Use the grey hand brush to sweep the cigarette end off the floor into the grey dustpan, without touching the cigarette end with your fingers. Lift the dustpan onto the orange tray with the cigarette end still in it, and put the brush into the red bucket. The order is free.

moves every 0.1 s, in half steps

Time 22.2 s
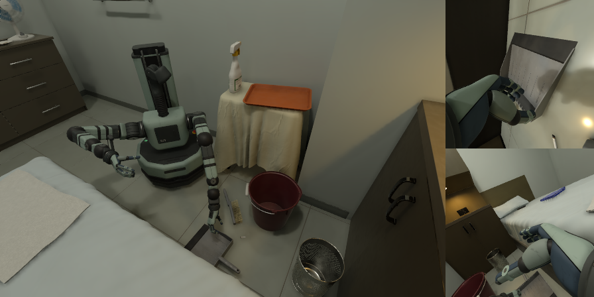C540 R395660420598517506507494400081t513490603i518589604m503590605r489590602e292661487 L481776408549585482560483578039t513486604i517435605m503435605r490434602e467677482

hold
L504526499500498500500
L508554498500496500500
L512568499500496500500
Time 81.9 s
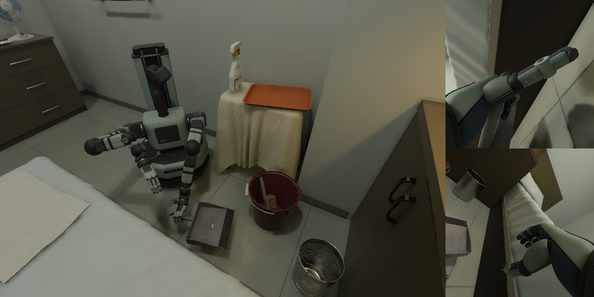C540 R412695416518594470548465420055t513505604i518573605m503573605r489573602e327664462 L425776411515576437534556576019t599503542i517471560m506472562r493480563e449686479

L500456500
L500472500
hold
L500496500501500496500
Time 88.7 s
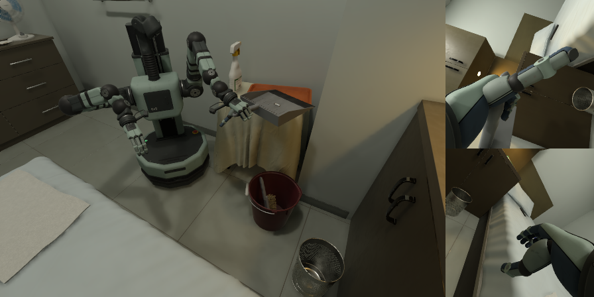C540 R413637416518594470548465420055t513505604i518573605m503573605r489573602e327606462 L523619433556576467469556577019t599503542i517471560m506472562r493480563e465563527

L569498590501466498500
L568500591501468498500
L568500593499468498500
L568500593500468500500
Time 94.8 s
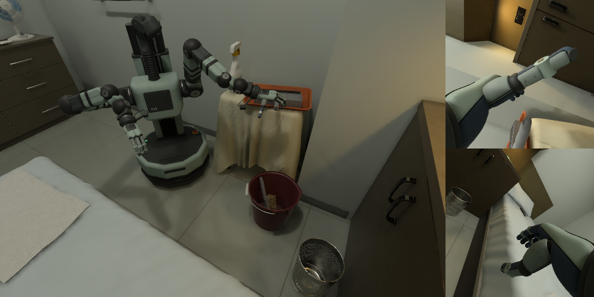C540 R413637416518594470548465420055t513505604i518573605m503573605r489573602e327606462 L556623464558581507423551539055t599503542i518438603m504432605r490432602e462568515

L430480414i500496502
L430480416i500496502
L430480416501500498500i500496502
L430480416
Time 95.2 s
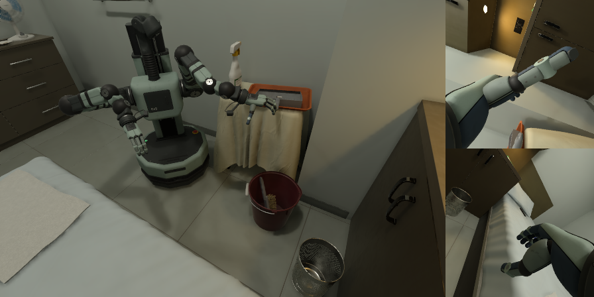C540 R413636416518594470548465420055t513505604i518573605m503573605r489573602e327606462 L541619446558581507424552539058t600503542i518433605m504432605r490432602e452572507

L436482421
L452486441
L469490463
L485494484
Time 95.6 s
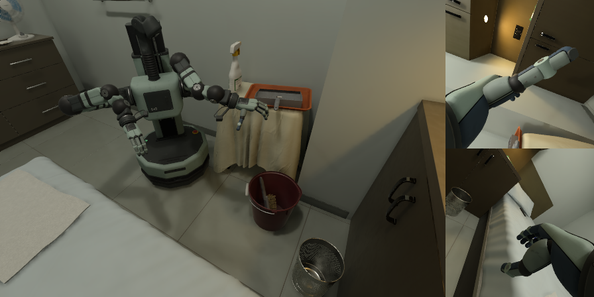C540 R412637416518594470548465420055t513505604i518573605m503573605r489573602e327606462 L531617435558581507424551539058t600503542i518432606m504432605r490432602e447578501

hold
hold
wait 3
L503498503
hold
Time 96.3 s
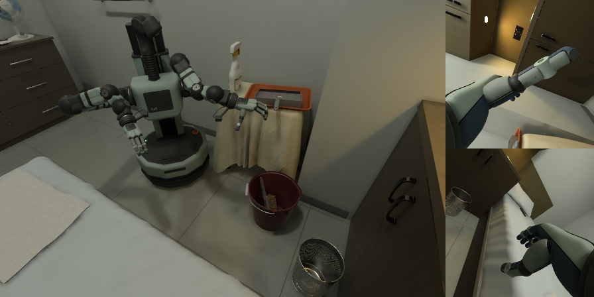C540 R412636416518594470548465420055t513505604i518573605m503573605r489573602e327606462 L531617434558581507424552539058t600503542i518432606m504432605r490432602e447579500

hold
hold
hold
hold
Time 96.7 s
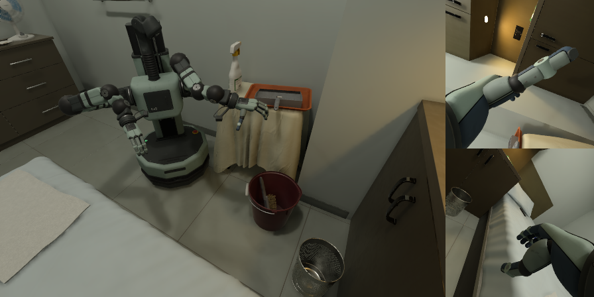C540 R412636416518594470548465420055t513505604i518573605m503573605r489573602e327606462 L531617435558581507424552539058t600503542i518432606m504432605r490432602e447579500

hold
hold
L501500502
hold
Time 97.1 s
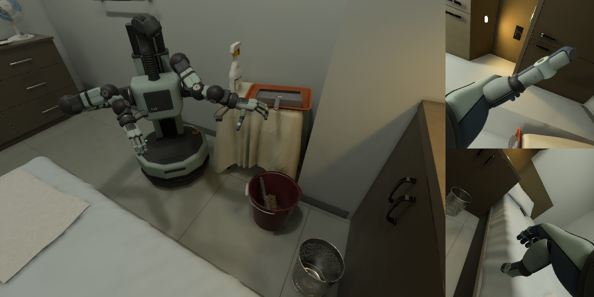C540 R412636416518594470548465420055t513505604i518573605m503573605r489573602e327606462 L531617435558581507424552539058t600503542i518432606m504432605r490432602e447579500

done
